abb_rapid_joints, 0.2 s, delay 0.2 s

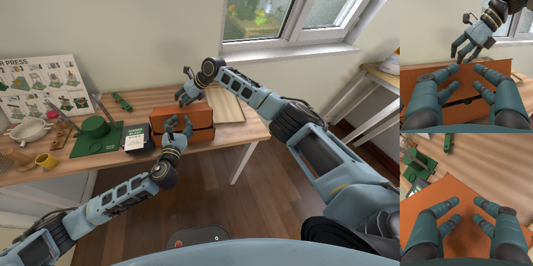R joints 73 17 -65 59 84 -65 89, 649 -6 154, 27 55 -79, 62 -72 -30, 24, tips 19 -20 131, 19 21 131, -19 20 131, -19 -19 131. L joints 25 30 -66 122 -44 -59 164, 505 8 168, 96 -26 -5, -26 -96 0, 24, tips 19 20 131, 19 -20 131, -19 -20 131, -19 21 132. Torso joints 672. Base. Camera 127 -11 566, 61 -9 -78, -15 -99 0
T_ROB_R: MoveAbsJ [73.5,16.6,-64.7,58.9,83.9,-64.9,88.9], vmax, fine, tool0;
T_ROB_R: g_MoveTo 24.2;
T_ROB_R: Set_thumb [18.7,-19.8,130.8];
T_ROB_R: Set_index [18.6,20.6,130.9];
T_ROB_R: Set_middle [-18.6,19.8,130.6];
T_ROB_R: Set_ring [-18.6,-18.7,130.8];
T_ROB_L: MoveAbsJ [25.1,30.0,-65.9,121.8,-43.7,-59.2,164.4], vmax, fine, tool0;
T_ROB_L: g_MoveTo 24.2;
T_ROB_L: Set_thumb [18.6,20.3,130.9];
T_ROB_L: Set_index [18.6,-20.1,131.1];
T_ROB_L: Set_middle [-18.6,-20.2,131.0];
T_ROB_L: Set_ring [-18.6,20.6,131.6];
Set_torso [672.0];
Set_base [0.0,0.0,0.0];

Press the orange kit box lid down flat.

T_ROB_R: MoveAbsJ [73.3,16.7,-64.8,59.2,83.8,-64.8,89.0], vmax, fine, tool0;
T_ROB_R: Set_thumb [18.7,-19.4,130.6];
T_ROB_R: Set_index [18.6,21.4,130.2];
T_ROB_R: Set_middle [-18.6,19.5,130.5];
T_ROB_R: Set_ring [-18.6,-26.7,132.9];
T_ROB_L: MoveAbsJ [23.3,28.6,-62.5,119.9,-43.5,-56.0,162.6], vmax, fine, tool0;
T_ROB_L: g_MoveTo 24.1;
T_ROB_L: Set_index [18.6,-20.0,131.1];
T_ROB_L: Set_middle [-18.6,-24.6,132.5];
T_ROB_L: Set_ring [-18.6,20.3,131.8];
Set_base [0.1,-0.1,0.0];
